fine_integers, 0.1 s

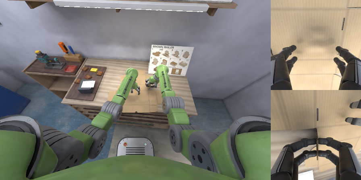R 630 -135 43, 13 26 -96, -2 96 26, 0, tips 19 -4 129, 18 10 130, -18 10 130, -18 -4 130. L 553 35 36, -2 0 -100, 3 100 0, 109, tips 18 63 146, 18 -62 147, -18 -63 146, -18 63 147. Base. Head 0 57. Camera 89 10 776, 55 0 -83, 0 -100 1
62994,-13528,4323,17,29813,4003,0,1855,-358,12910,1842,1038,12986,-1842,1010,12964,-1842,-439,12964,55252,3487,3613,-421,-31261,-63,10924,1829,6282,14648,1842,-6242,14680,-1842,-6346,14647,-1842,6254,14654,0,0,0,15,9946

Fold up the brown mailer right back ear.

62990,-13457,4585,25,29758,3976,0,1855,1042,11910,1842,-1407,11056,-1842,-1419,11121,-1842,1961,10664,55374,3608,3857,-410,-31312,1,10895,1823,6286,14648,1842,-6262,14672,-1842,-6327,14649,-1842,6226,14678,-433,-36,31,10,9930
